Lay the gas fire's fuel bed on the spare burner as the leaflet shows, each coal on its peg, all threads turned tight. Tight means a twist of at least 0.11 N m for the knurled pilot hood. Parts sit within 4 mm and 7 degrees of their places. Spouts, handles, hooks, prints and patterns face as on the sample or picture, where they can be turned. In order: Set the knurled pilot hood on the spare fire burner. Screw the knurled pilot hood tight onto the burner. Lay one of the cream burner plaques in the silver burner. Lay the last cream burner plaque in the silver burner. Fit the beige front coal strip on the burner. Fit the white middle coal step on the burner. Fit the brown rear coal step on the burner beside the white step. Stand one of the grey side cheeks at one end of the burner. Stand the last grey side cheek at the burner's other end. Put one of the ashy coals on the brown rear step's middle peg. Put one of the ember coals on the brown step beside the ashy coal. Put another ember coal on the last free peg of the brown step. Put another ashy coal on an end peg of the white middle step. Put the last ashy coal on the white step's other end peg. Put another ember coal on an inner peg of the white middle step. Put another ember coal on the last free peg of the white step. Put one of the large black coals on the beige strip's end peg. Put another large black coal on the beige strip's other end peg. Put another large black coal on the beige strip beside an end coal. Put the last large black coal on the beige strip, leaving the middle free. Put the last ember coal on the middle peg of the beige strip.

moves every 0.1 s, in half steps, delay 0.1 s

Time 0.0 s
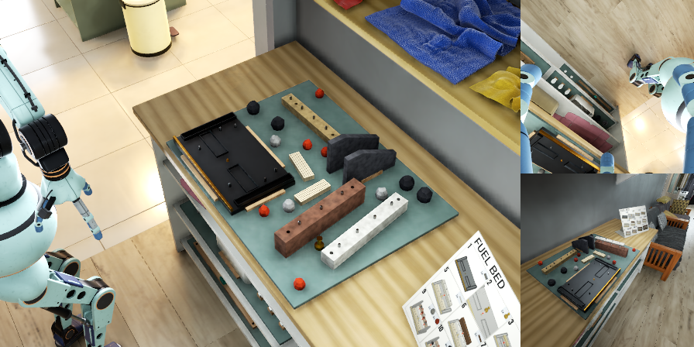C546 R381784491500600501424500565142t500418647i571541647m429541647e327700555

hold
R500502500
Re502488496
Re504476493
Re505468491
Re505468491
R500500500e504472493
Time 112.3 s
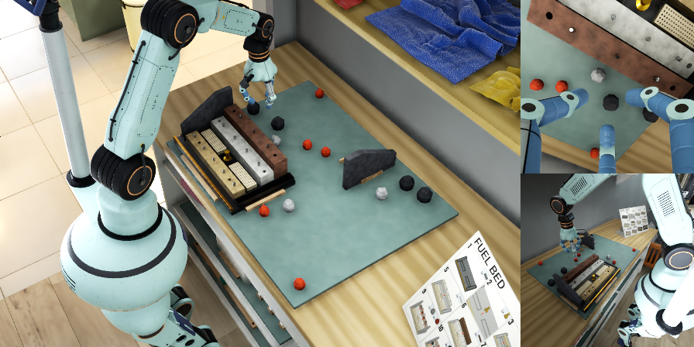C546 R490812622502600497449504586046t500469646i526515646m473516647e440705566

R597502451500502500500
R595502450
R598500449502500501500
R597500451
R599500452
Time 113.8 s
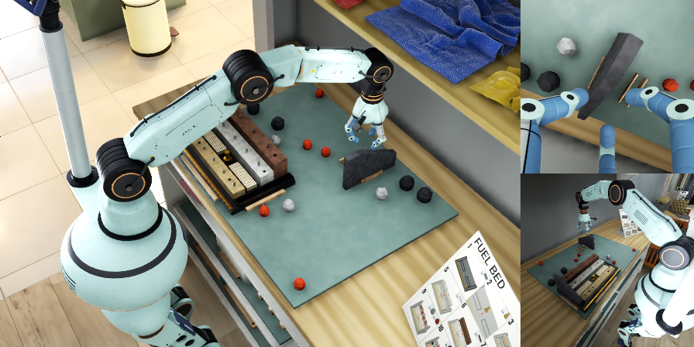C546 R561821585499600500450500587046t500469646i526515646m473516647e482739556

R503508499500500500500
hold
hold
R496510503500496500500
R494522504500492500500
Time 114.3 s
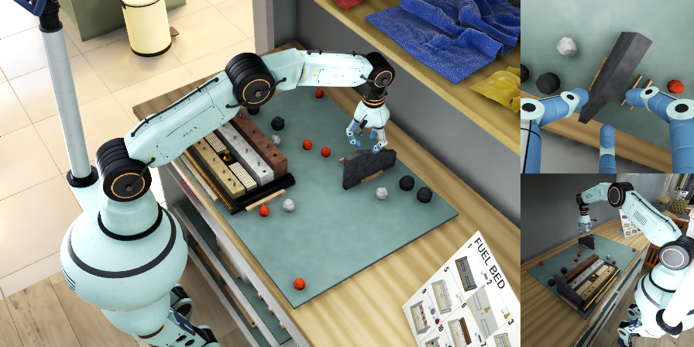C546 R562824585499600500450500587046t500469646i526515646m473516647e483741556

R496532503500492500500
R500538500
R500540500
R500538500
R500528500
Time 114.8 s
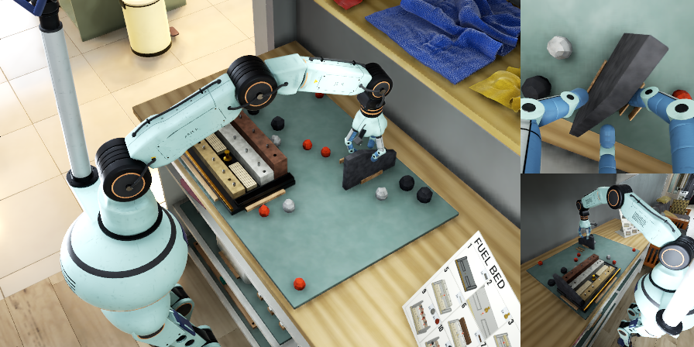C546 R561833586499600500446499584046t500469646i526515646m473516647e484743556

R500518500
R500508500
hold
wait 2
Rt500512500i490494500m510494500
hold
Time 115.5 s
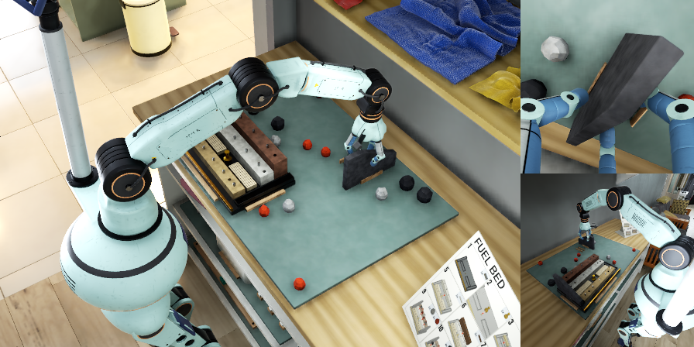C546 R561837586499600500446499584046t500469646i526515646m473516647e485745557

Rt500512500i490494500m510494500
Rt500509500i492495500m508495500
Rt500503498i496498498m504498498
Rt500507496i492495495m508495495
Rt500510494i489492492m511492492
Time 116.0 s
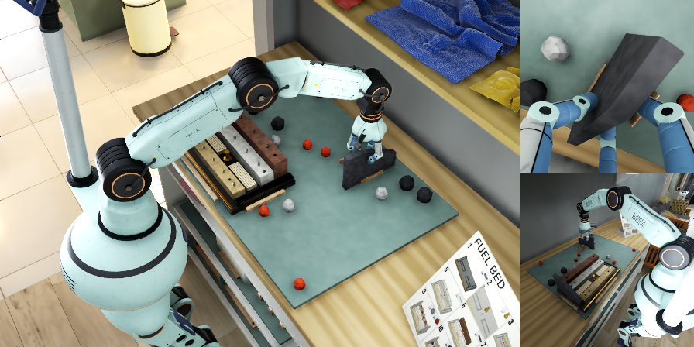C546 R561836586499600500446500584023t500480648i516511647m484511648e485745557

Ri492492494m508493494
Rt500512495i493491496m507492496
Ri495492497m505492497
R500494500i495491497
R500486500m504491497
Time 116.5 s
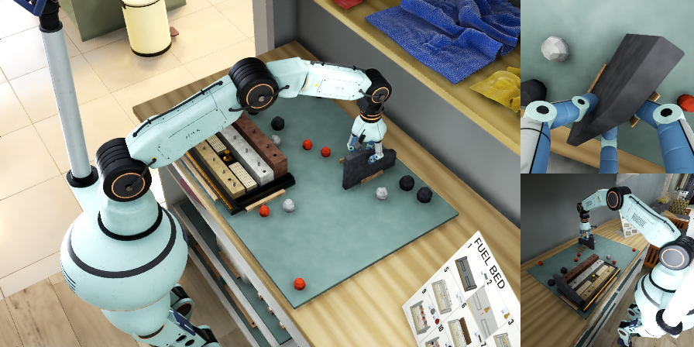C546 R561837586499600500446500584017t500480646i512509644m488509644e485745557

R500474500
R500462500i496491497
R498458499
R500464500
R500474500i497491496m503491497
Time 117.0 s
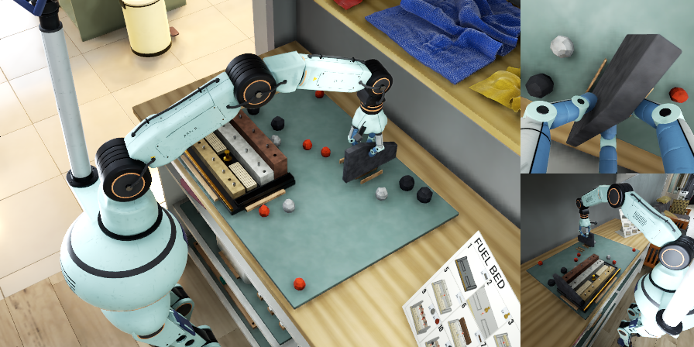C546 R561828586499600500446500584017t500480647i512509645m488508645e483742556

hold
hold
Ri498491497m502491497
hold
R497490501500508500500
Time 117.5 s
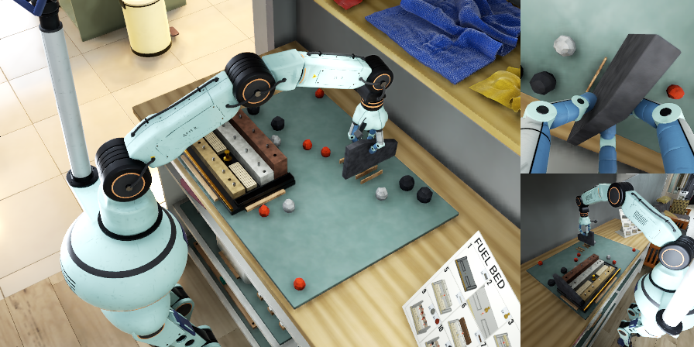C546 R561826586499600500446499584017t500479647i512508644m488508645e483741556

R494472499500522500500t500514494i499491498
R484460496500538500500
R472454493500550500500
R462458492502556501500t500514493m501491497
R454468488502558501500
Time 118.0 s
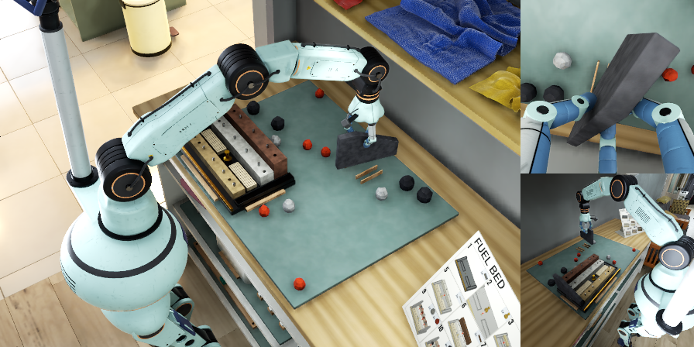C546 R557817585499600500475499597017t500479647i513508645m488508645e479734555

R453478487499558502500
R452484489499558502500
R454488490501558503500
R454490490501560503500
R454492488499560502500
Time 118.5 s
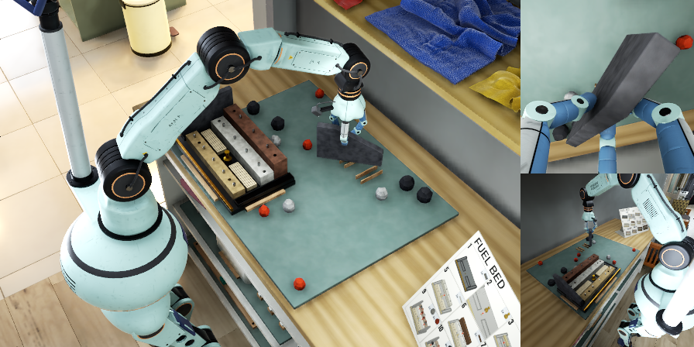C546 R544812581499600501531499595017t500479647i513508645m488508644e469720552

R456494489499558502500
R457496492499558502500
R455496491501558503500
R456494489501558503500t500515493m501492498
R459494488499558502500
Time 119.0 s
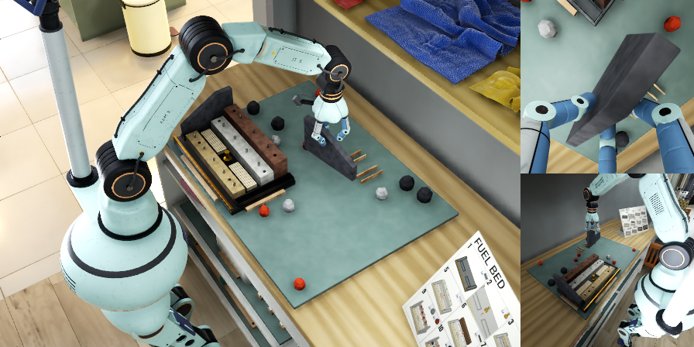C546 R531811579498600502576500565017t500479647i513508645m488508644e460711549

R456496489499560502500
R456496489498560504500
R458496490500558504500
R456496489501558503500
R456496489499558502500
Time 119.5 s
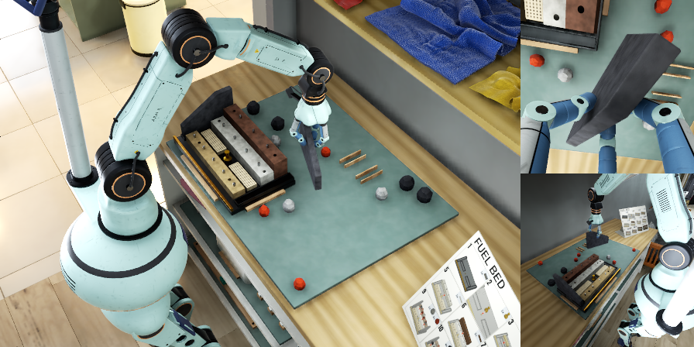C546 R520810576497600503599502514018t500479647i512508645m488508645e452704547

R454496490498560504500
R454496490498560504500
R452496489499558502500
R450496488499558502500
R448498487500558504500
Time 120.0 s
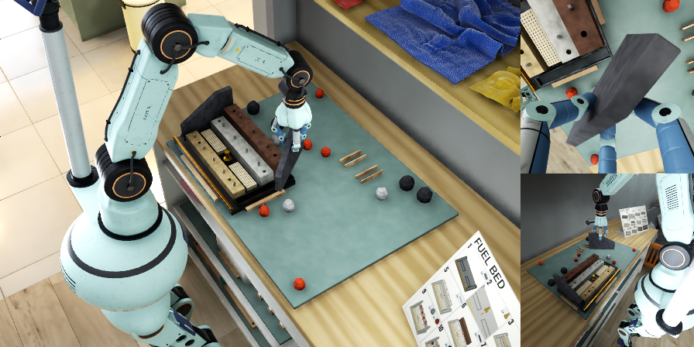C546 R507809573497600503591503459018t500479647i512508645m488508645e443698543

R446502488500558504500
R446506488498556504500
R453510487498548504500
R467516490499536502500
R482516495499522502500
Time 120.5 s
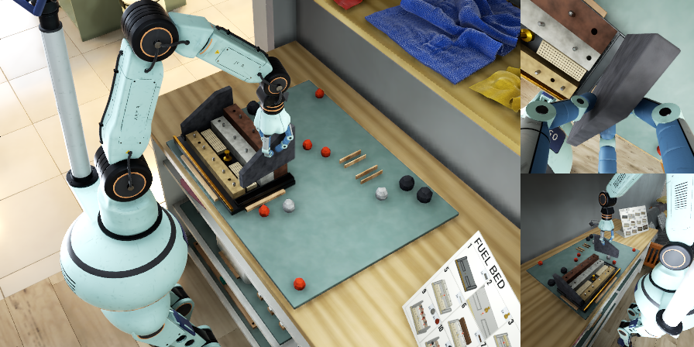C546 R493811569496600503560505420018t500479647i512508645m487508645e433694540

R494508499
R497502501500502500500
hold
R500498500
R502508501499500502500
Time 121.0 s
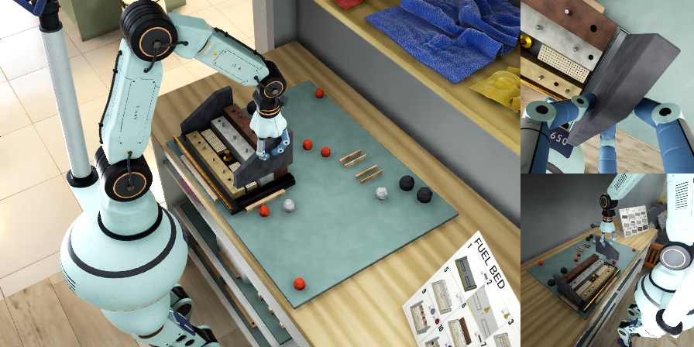C546 R491813569496600503554505416018t500479647i512508645m487508645e433694540

R502526505498502504500
R500542509497502505500
R499552511496500507500
R498550508
R500540504499500502500
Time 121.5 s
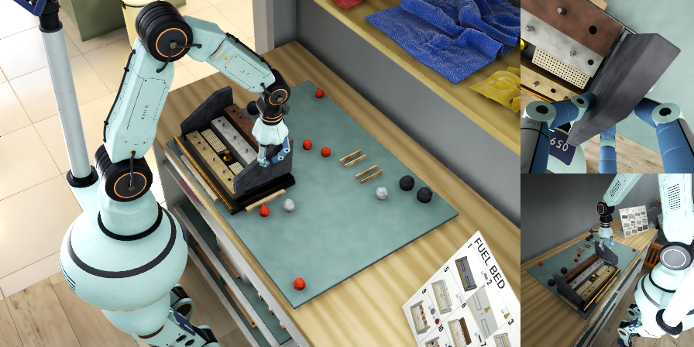C546 R491823571492600501553505416018t500479647i512508645m488508645e440697544

R497530501
R499522502
R500518500
R502514501
R504510502
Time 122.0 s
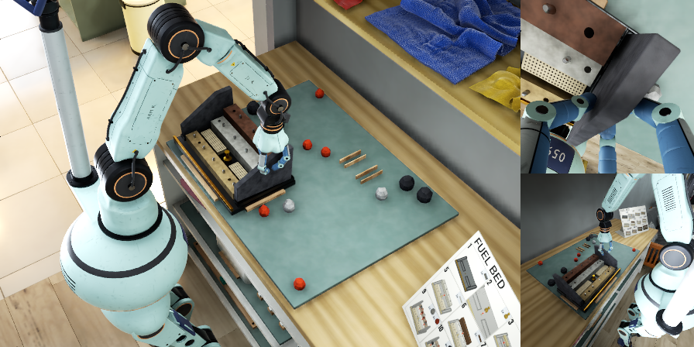C546 R491830571491600501553505415018t500479647i512508645m487508645e445700547

R505506503
R502502501502500496500
R496502498503500495500
R495506497504500493500
R493508496504500493500
